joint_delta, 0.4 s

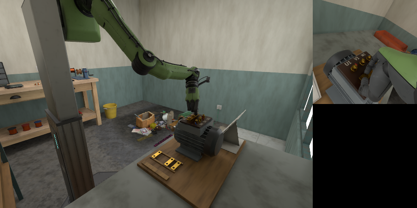R joints 13 34 63 -107 139, 336 -542 188, -1 -18 -98, -90 -43 9, 3, tips 18 34 105, 18 60 108, 7 44 63, -10 43 56. Torso joints 944. Base. Camera -271 -861 469, 68 66 -32, 70 -72 -1

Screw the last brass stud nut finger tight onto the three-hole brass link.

R367539670601235505t500496501i500504499m500500500r500500500
